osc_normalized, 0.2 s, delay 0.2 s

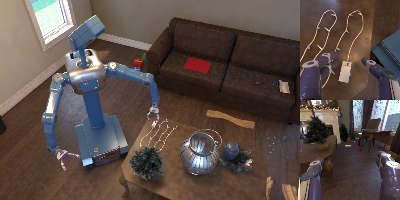R 570 -297 685, 81 56 -16, 57 -82 3, 126, tips 0 -75 146, 12 74 147, -12 74 147. L 312 527 589, 41 -31 -86, -60 -80 1, 56, tips 0 37 146, 12 -36 147, -12 -36 147. Camera 1674 -82 2342, -66 28 -70, 37 93 2

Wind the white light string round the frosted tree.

[0.000, 0.000, 0.000, 0.000, 0.000, 0.000, -1.00, 0.000, 0.000, 0.000, 0.000, 0.000, 0.000, 0.000, 0.000, 0.000, -0.069, 0.072, -0.057, 0.070, 0.084, -0.081, 0.12, 0.000, 0.000, 0.000, 0.000, 0.000, 0.000, 0.000, 0.000, 0.000]
